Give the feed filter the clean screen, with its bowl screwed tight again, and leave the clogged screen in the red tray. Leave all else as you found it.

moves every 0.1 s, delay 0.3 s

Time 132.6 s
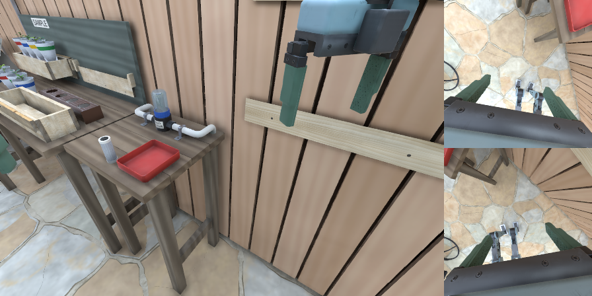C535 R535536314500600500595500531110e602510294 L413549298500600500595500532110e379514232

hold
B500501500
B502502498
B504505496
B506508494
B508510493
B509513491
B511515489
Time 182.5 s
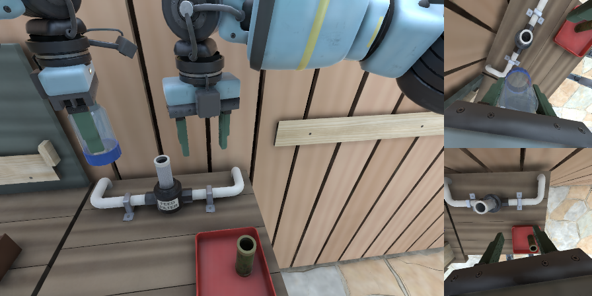C535 R495559327500600501595500531060e568515307 L446553328500600500539500408057e415507258

R550499483e548505484 L521518509
R542499485 L508524504
R531499489 L501525501
R519499494 L499527500
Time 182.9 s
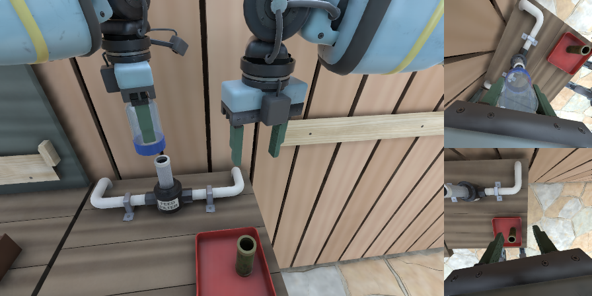C535 R517559319500600501595500531060e591516302 L464555336500600500538500408057e435512266

R508500498 L499529500
L500531500
L500530500
R500500500 L500524500
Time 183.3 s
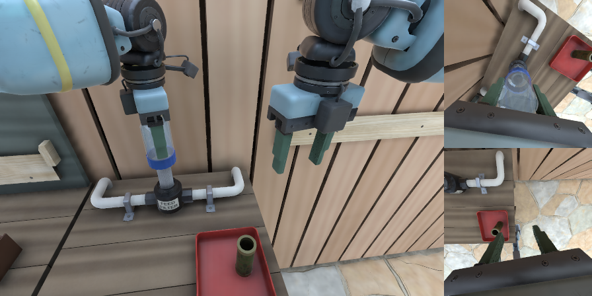C535 R531558314500600500595500531060e604518297 L466566337500600500539500408057e433516267

L500517500
L500511500
L500510500
L500508500
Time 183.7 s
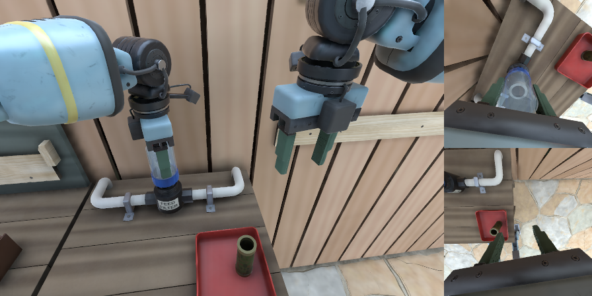C535 R531558314500600500595500531060e604518297 L466578337500600500538500408057e430521269

hold
hold
hold
hold
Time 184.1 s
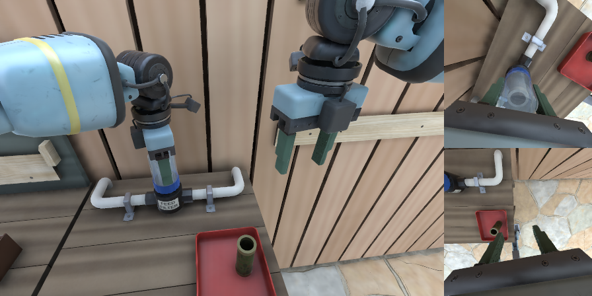C535 R531558314500600500595500531060e604519297 L466582337500600500539500408057e430522269

L500503500500522500500
L500503500500545500500
L500503501500555500500
L500503501500556500500
L500503501500556500500e500504502
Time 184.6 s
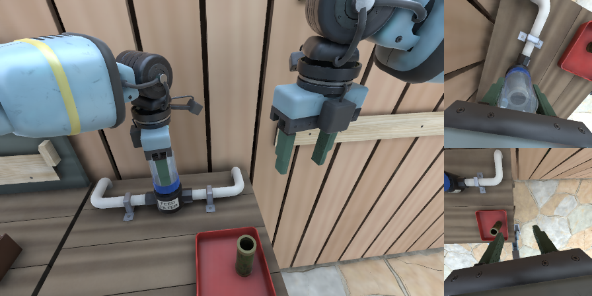C535 R531558314500600500595500531060e604519297 L466582337500600500518500402057e429523269

L500503501500555500500
L500503501500556500500
L500503501500556500500
L500503501500555500500
